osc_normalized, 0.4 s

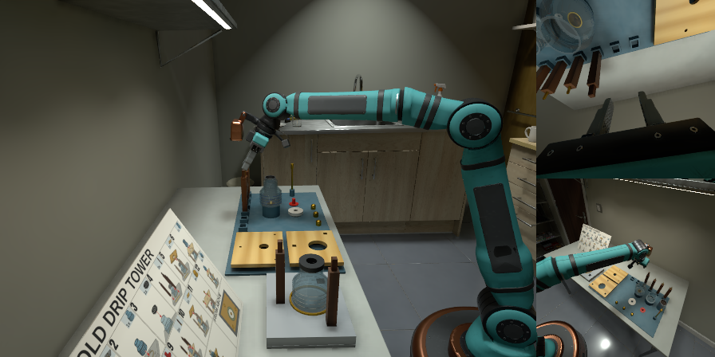R 889 -121 236, 49 11 -87, -21 98 1, 44. Camera 586 912 562, 20 -92 -33, -98 -21 -2

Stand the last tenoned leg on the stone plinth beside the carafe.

[0.134, -0.289, -0.108, 0.000, 0.000, 0.000, 0.20]
